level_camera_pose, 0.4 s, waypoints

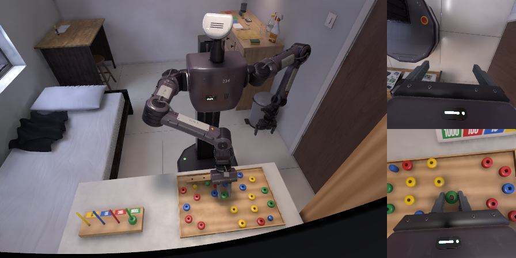R 127 871 435, 6 87 -50, -99 0 -12, 33. L 483 1053 991, -1 100 0, 99 1 12, 110. Base. Camera 1697, -1 71 70, 100 1 0
R532718359506587450401500488033 L621763498499600500599501512110 B500500500

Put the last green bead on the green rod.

R498695350505587451401500490000
